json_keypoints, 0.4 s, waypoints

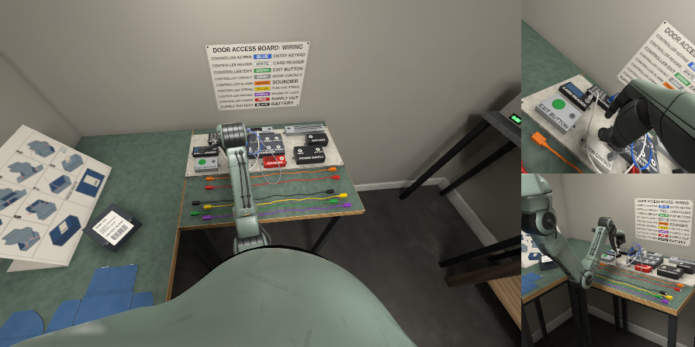R 626 286 975, 14 9 -99, 87 46 16, 12, tips 19 34 148, 20 78 150, 8 52 89, -13 48 80. Base. Head 14 53. Camera 102 18 1568, 58 14 -80, 23 -97 0
{"arm": {"points": [609.5, 274.9, 1093.4, 611.9, 278.4, 972.4, 639.6, 292.9, 977.5], "thumb": [19.2, 34.5, 148.4], "index": [20.4, 78.1, 150.0], "middle": [7.8, 52.3, 89.5], "ring": [-13.3, 48.0, 80.1]}, "base": [0.0, 0.0, 0.000], "head": [0.236, 0.926]}

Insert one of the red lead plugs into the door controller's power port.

{"arm": {"points": [559.7, 246.1, 1067.5, 531.1, 291.9, 959.2, 560.4, 303.4, 960.9], "thumb": [19.1, 34.6, 148.4], "index": [19.8, 78.0, 150.1], "middle": [7.5, 52.9, 89.7], "ring": [-13.4, 48.0, 80.2]}, "head": [0.234, 0.926]}
